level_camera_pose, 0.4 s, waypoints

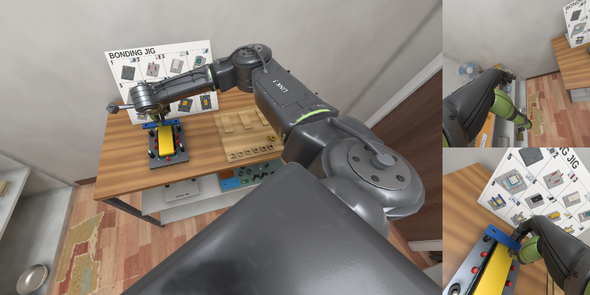R -246 488 451, 0 100 0, -24 0 97, 19, tips 15 29 125, 23 63 125, 6 62 126, -10 42 56, -22 42 51. L -522 103 14, 0 100 0, 60 0 -80, 96, tips 15 12 123, 21 -106 124, 4 -106 125, -13 -107 122, -28 -104 102. Base. Head -37 56. Camera 580, 0 83 56, 100 0 0
R439622363500600500476500597019t500500500i500500500m500500500r500500500l500500500 L370526254500600500560500420096t500500500i500500500m500500500r500500500l500500500 B500500500 E500500

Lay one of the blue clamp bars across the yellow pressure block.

R439623363500600500476500597004t500520494i499491497m500490496r500501500
